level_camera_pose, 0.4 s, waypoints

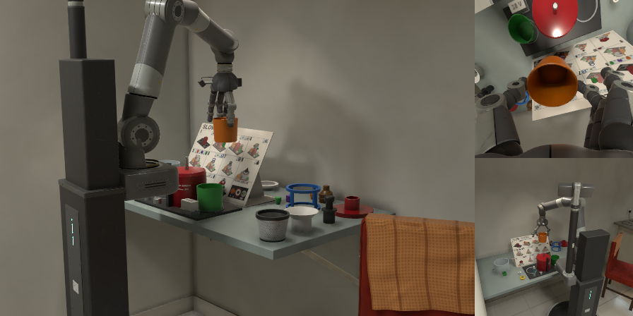R -47 263 2311, 0 100 0, -34 0 94, 86, tips 0 -59 176, 30 95 176, 0 50 178, -30 102 174. Base. Camera 1317, 0 17 98, 100 1 0
R488566828500600500466500594086t500500500i500500500m500500500r500500500 B500500500

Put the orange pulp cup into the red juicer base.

R454581840498600502498498600071t500509500m500487499r500506496
